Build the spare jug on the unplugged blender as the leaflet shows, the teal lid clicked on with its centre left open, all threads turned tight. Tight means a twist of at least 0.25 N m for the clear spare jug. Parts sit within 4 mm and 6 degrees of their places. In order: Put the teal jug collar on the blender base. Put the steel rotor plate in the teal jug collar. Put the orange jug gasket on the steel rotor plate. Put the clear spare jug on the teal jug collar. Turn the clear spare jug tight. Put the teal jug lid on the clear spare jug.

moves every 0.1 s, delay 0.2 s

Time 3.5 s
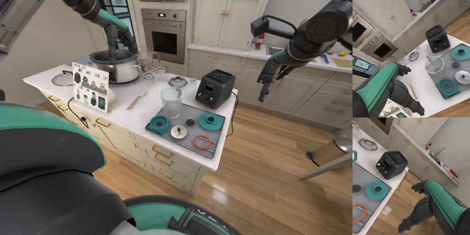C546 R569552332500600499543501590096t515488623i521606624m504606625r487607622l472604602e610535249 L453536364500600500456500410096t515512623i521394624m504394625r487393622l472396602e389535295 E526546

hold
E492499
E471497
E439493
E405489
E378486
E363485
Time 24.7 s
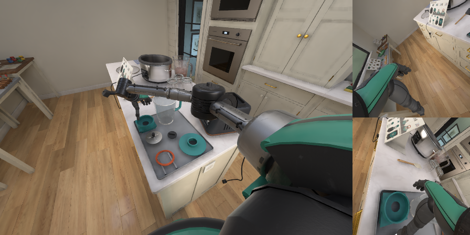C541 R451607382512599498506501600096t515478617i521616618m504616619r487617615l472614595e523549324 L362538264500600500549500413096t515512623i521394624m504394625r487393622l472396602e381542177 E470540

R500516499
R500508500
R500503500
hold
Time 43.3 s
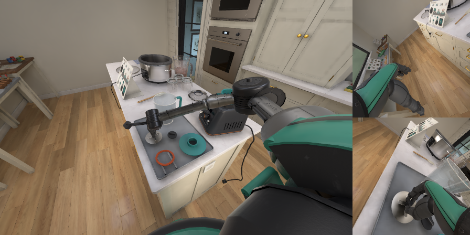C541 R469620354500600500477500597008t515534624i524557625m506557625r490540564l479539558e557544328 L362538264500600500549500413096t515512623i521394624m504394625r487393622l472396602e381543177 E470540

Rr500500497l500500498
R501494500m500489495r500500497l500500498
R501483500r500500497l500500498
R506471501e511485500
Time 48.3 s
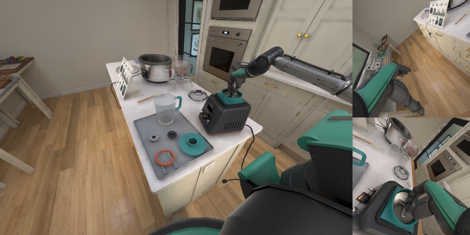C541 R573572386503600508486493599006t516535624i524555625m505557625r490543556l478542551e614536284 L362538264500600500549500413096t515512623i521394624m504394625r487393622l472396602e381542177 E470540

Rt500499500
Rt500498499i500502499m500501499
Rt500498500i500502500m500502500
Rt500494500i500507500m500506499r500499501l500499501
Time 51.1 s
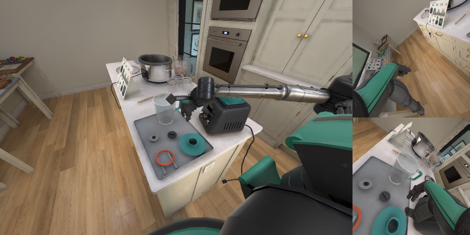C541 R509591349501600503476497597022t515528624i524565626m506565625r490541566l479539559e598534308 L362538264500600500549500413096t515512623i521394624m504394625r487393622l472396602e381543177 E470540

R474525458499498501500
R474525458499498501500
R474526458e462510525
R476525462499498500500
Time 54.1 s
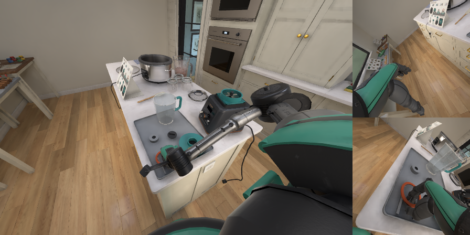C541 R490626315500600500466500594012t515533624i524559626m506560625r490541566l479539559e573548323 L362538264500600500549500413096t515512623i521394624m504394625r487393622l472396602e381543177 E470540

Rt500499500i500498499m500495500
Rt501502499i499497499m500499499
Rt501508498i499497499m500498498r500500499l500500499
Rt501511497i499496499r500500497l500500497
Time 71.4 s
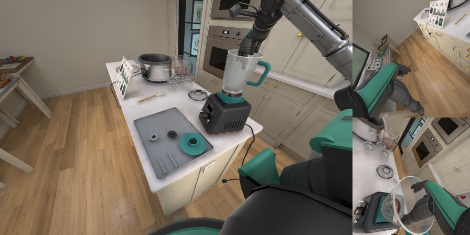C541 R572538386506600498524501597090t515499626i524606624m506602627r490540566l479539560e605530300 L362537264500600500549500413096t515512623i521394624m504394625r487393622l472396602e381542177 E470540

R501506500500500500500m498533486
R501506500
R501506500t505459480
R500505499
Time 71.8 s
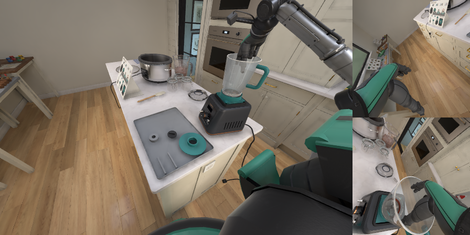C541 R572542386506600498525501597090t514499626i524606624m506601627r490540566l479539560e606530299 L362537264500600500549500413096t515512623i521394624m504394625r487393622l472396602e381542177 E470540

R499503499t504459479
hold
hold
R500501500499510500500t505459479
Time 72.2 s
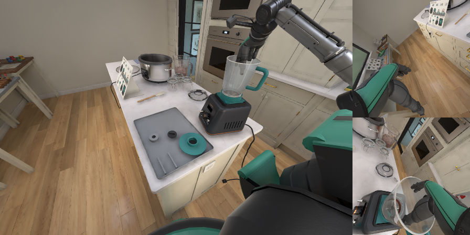C541 R572543386506600498525500597090t514499626i524606624m506602627r490540566l479539560e606531299 L362537264500600500549500413096t515512623i521394624m504394625r487393622l472396602e381542177 E470540

R499501500499522500500t505459480
R498501500499535501500t506459480
R498501500499542501500
R498501500499536500500t507459481m498531487
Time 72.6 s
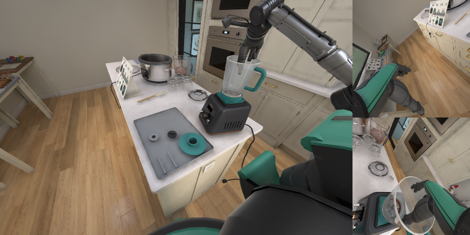C541 R572543386505600497552500586090t514499626i524606624m506603627r490540566l479539560e602529303 L362537264500600500549500413096t515512623i521394624m504394625r487393622l472396602e381542177 E470540

R498502500499525500500t507459480e484494515
R498501500499517500500e490488507
R499496500499510500500e493484504
R499491499t506458480e497486500
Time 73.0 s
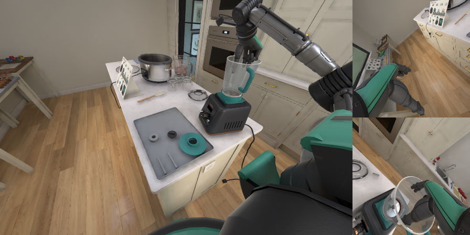C541 R571543386503600495582501558090t515500626i524606624m506604626r490540566l479539560e596526310 L362538264500600500549500413096t515512623i521394624m504394625r487393622l472396602e381542177 E470540

R499490499t505458480
Rt504458480
R499495499t504458479
Rt503458479m498531487
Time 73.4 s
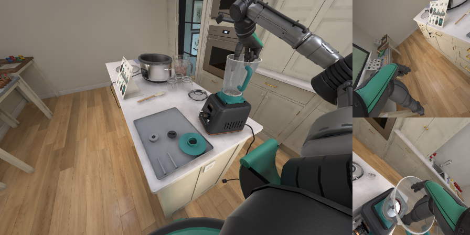C541 R571541386503600494584501555090t516500626i524606624m506603626r490540566l479539560e595523309 L362537264500600500549500413096t515512623i521394624m504394625r487393622l472396602e381542177 E470540

hold
Rt502458479
Rm498532487
hold
Rt502459479
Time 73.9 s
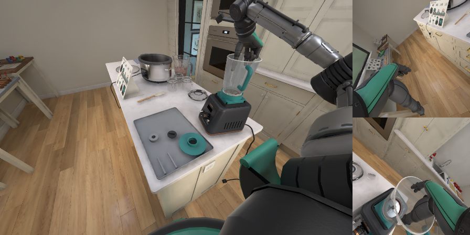C541 R571541386503600494584501555090t515499626i524606624m506603626r490540566l479539560e595523310 L362537264500600500549500413096t515512623i521394624m504394625r487393622l472396602e381542177 E470540

hold
R500499498
R500503498
R499505499t502484495i500493501m500509497
R499503499500500500500t501498498i500487501m500495499
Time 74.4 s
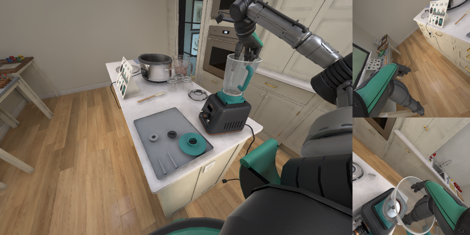C541 R572541386503600494583501555090t514500626i524606624m506603626r490540566l479539560e595523309 L362537264500600500549500413096t515512623i521394624m504394625r487393622l472396602e381542177 E470540

Rt501502498i500486501m500491499
Rt501503498i500495500m500490499
Rt501501499i500497500m500495500
Rt500502500m500498500
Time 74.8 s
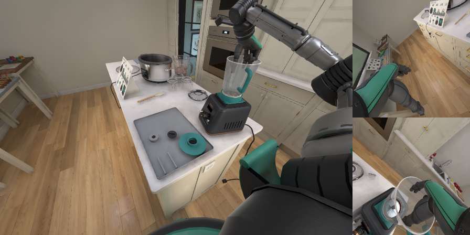C541 R571543386503600494583500555078t515501625i524592626m506596625r490540566l479539560e595523310 L362537264500600500549500413096t515512623i521394624m504394625r487393622l472396602e381542177 E470540

R500495500t501520499i499489500m500490499r500500498l500500498
R500484500t502533496i499483499m500484498r500500497l500500497e497490500
R500473499t500496500i500502500m501500500r500500501l500500501e495482500
R500465499501499500500m500507501r500500502l500500502e494477499
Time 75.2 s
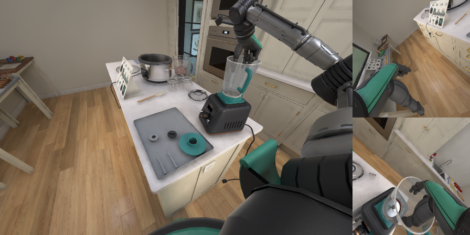C541 R571541386503600494583501555057t515514624i523585626m506587625r490540565l479539559e595522310 L362537264500600500549500413096t515512623i521394624m504394625r487393622l472396602e381542177 E470540

R504466494504495497500t499486501i501503500m500502501e503484492
R512476485512487492500t500493500i500502500m500502501e523509480
R519487476518479487500t500492500i500507500m500506500
R523491472521475485500
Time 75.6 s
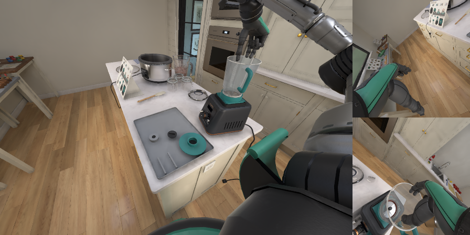C541 R573527385506600499580495560063t515508625i524586626m506587625r490540566l479539560e598517306 L362537264500600500549500413096t515512623i521394624m504394625r487393622l472396602e382541177 E470540

R523494471521476485500
R520498474520478487500
R514506479516482489500
R505519488508491493500
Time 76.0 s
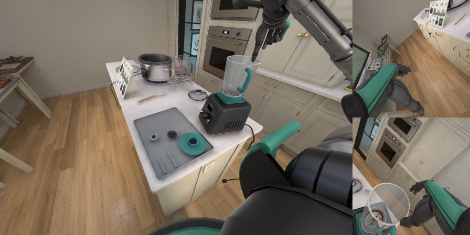C541 R582524375521592534551460576079t515500625i524594626m506594625r490540566l479539560e610542290 L362537264500600500549500413096t515512623i521394624m504394625r487393622l472396602e381541177 E470540

R496527495
R487523499500500500500e500509494
R481514499
R477505499
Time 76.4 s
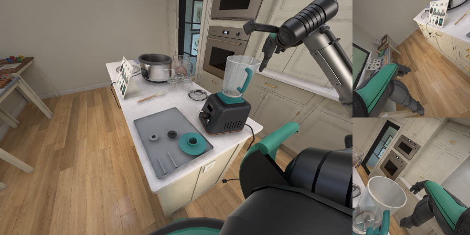C541 R583531371523586546538448577080t515499625i524594626m506594625r490540566l479539560e612554282 L362537264500600500549500413096t515512623i521394624m504394625r487393622l472396602e381541177 E470540

R473501500
R467500505
R461500513
R457500524
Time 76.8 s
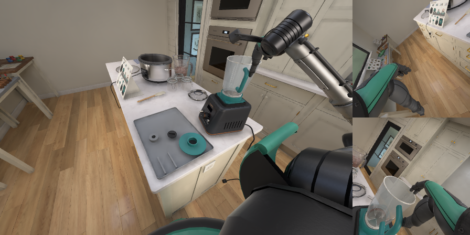C541 R572534371523586546538448577079t515500625i524594626m506594625r490540566l479539560e611547287 L362537264500600500549500413096t515512623i521394624m504394625r487393622l472396602e381541177 E470540

R459499535t501499499
R466499545
R478500552
R492500555e478471520
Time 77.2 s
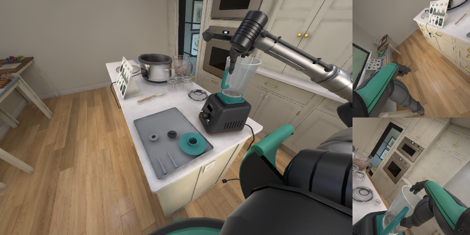C541 R556534382524586546538449577080t515499624i524594626m506594625r490540566l479539560e604528301 L362537264500600500549500413096t515512623i521394624m504394625r487393622l472396602e381541177 E470540

R506499555e482481515
R520498553e488492510
R532500547
R543500538t500501501
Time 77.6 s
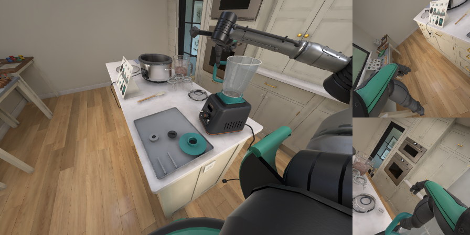C541 R554534405524586545539449577081t515498624i524595626m506594625r490540566l479539560e596519308 L362537264500600500549500413096t515512623i521394624m504394625r487393622l472396602e381541177 E470540

R551500527
R558500514t500502501
R560499501
R558500487
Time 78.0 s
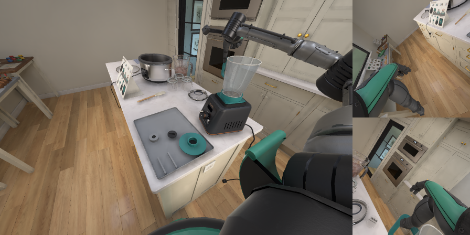C541 R571535420523586545538449577081t515498624i524595626m506594625r490540566l479539560e598523307 L362537264500600500549500413096t515512623i521394624m504394625r487393622l472396602e382541177 E470540

R552500474
R544501463
R533501454e520540465
R521501448e514541467
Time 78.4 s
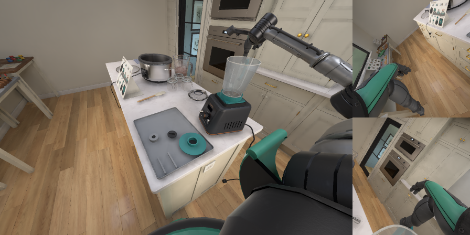C541 R594535413523586546538449577079t516500625i524595626m506594625r490540566l479539560e608535295 L362537264500600500549500413096t515512623i521394624m504394625r487393622l472396602e381541177 E470540

R507501445t499500499e509539468
R493501445
R480500447t499499499
R468500453t499498500
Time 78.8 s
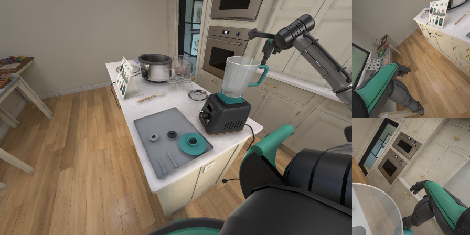C541 R601535391523585547538448576078t516501625i524595626m506594625r490540566l479539560e613552281 L362537264500600500549500413096t515512623i521394624m504394625r487393622l472396602e381541177 E470540

R467500465e499507496
R479501482e499503501
hold
hold
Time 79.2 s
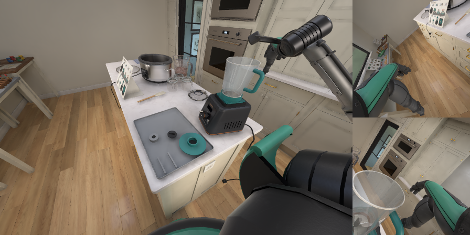C541 R590535373523585547538448576080t515499624i524595626m506594625r490540566l479539560e613556277 L362537264500600500549500413096t515512623i521394624m504394625r487393622l472396602e381541177 E470540

Rt501500500
R491500498
R470499492
R451499491
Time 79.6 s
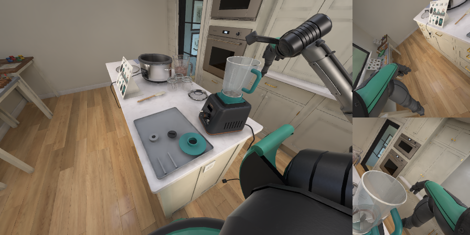C541 R589535373523586546538448577080t515499624i524595626m506594625r490540566l479539560e613555278 L362537264500600500549500413096t515512623i521394624m504394625r487393622l472396602e381541177 E470540

R443499500
R444500514
R450500527
R458500538
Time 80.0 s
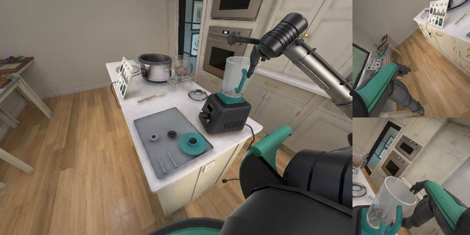C541 R569535372523585546538448576080t515500624i524595626m506594625r490540566l479539560e611542289 L362537264500600500549500413096t515512623i521394624m504394625r487393622l472396602e381541177 E470540

R468500546
R480500552e476467526
R494500555t501500500
R508498555
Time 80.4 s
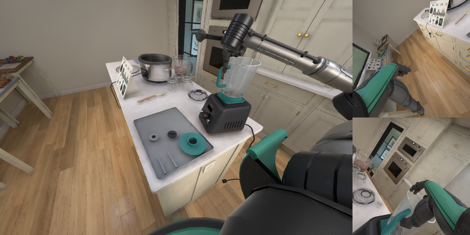C541 R553536389524586545538449577080t515499624i524595626m506594625r490540566l479539560e601525304 L362537264500600500549500413096t515512623i521394624m504394625r487393622l472396602e381541177 E470540

R522500552
R534499546
R545500537
R553500525
